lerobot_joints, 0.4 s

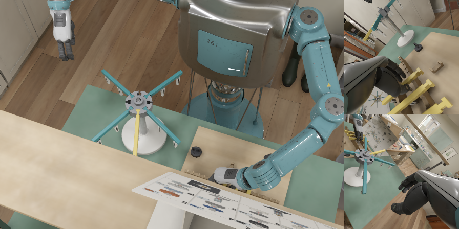R joints 149 85 -107 105 102 -85 3, 426 -420 333, 0 0 -100, 94 34 0, 44, tips 15 17 124, 22 76 125, 4 76 125. L joints 88 34 -84 65 114 -67 -66, 581 163 82, 5 1 -100, -3 100 0, 19, tips 15 -30 124, 21 -64 125, 4 -64 125. Torso joints 298. Base. Camera 1098 232 1400, -46 -21 -86, -38 92 -2
{"right_j1.pos": 149.4, "right_j2.pos": 84.7, "right_j3.pos": -107.2, "right_j4.pos": 105.0, "right_j5.pos": 102.4, "right_j6.pos": -84.7, "right_j7.pos": 3.1, "right_grip.pos": 45, "right_thumb_x.pos": 14.7, "right_thumb_y.pos": 17.3, "right_thumb_z.pos": 124.1, "right_index_x.pos": 21.7, "right_index_y.pos": 75.7, "right_index_z.pos": 125.2, "right_middle_x.pos": 4.3, "right_middle_y.pos": 76.0, "right_middle_z.pos": 125.4, "left_j1.pos": 88.0, "left_j2.pos": 33.9, "left_j3.pos": -83.9, "left_j4.pos": 65.0, "left_j5.pos": 114.2, "left_j6.pos": -66.8, "left_j7.pos": -65.6, "left_grip.pos": 20, "left_thumb_x.pos": 14.6, "left_thumb_y.pos": -29.6, "left_thumb_z.pos": 124.0, "left_index_x.pos": 21.2, "left_index_y.pos": -64.0, "left_index_z.pos": 125.4, "left_middle_x.pos": 3.9, "left_middle_y.pos": -63.5, "left_middle_z.pos": 125.3, "t1.pos": 298.0, "forward.pos": 0.0, "left.pos": 0.0, "turn_left.pos": 0.0}

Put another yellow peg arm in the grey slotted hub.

{"right_j1.pos": 149.4, "right_j2.pos": 84.7, "right_j3.pos": -107.2, "right_j4.pos": 105.0, "right_j5.pos": 102.4, "right_j6.pos": -84.7, "right_j7.pos": 3.1, "right_grip.pos": 45, "right_thumb_x.pos": 14.7, "right_thumb_y.pos": 16.7, "right_thumb_z.pos": 124.1, "right_index_x.pos": 21.6, "right_index_y.pos": 75.3, "right_index_z.pos": 125.1, "right_middle_x.pos": 3.8, "right_middle_y.pos": 75.5, "right_middle_z.pos": 125.0, "left_j1.pos": 87.0, "left_j2.pos": 34.0, "left_j3.pos": -83.6, "left_j4.pos": 65.1, "left_j5.pos": 113.9, "left_j6.pos": -65.8, "left_j7.pos": -66.3, "left_grip.pos": 20, "left_thumb_x.pos": 14.6, "left_thumb_y.pos": -29.1, "left_thumb_z.pos": 124.3, "left_index_x.pos": 20.9, "left_index_y.pos": -64.8, "left_index_z.pos": 125.3, "left_middle_x.pos": 3.9, "left_middle_y.pos": -63.4, "left_middle_z.pos": 125.3, "t1.pos": 298.0, "forward.pos": 0.0, "left.pos": 0.1, "turn_left.pos": 0.0}
